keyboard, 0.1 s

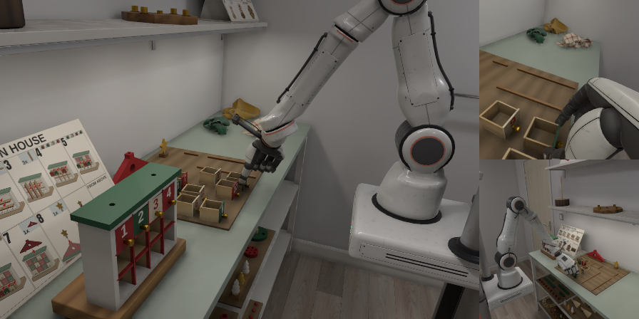R 55 510 1103, -35 93 11, 30 0 95, 24, tips 22 35 177, 22 99 178, 9 62 102, -14 57 90, -30 56 82. Base. Camera 1427, 3 38 92, 100 -7 0

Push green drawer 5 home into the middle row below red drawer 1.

> r1 x15 index 0 -2 0 middle 0 0 -2 ring -1 1 -3 little 0 0 -2
